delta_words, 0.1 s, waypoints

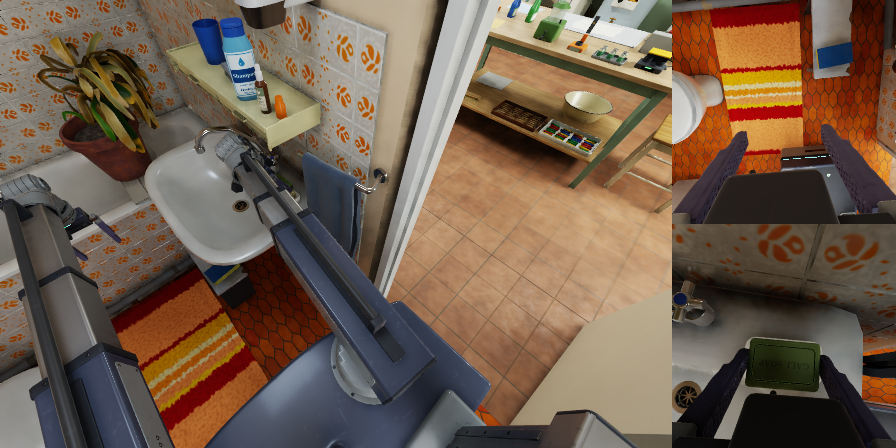R -185 659 657, 35 87 36, 72 0 -69, 74. L -688 691 424, 0 100 0, 74 0 68, 80. Camera 1570, 0 80 59, 100 0 0

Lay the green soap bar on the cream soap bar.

R right 5 down 7 tipnear 2 tipleft 2 close 9 L right 0
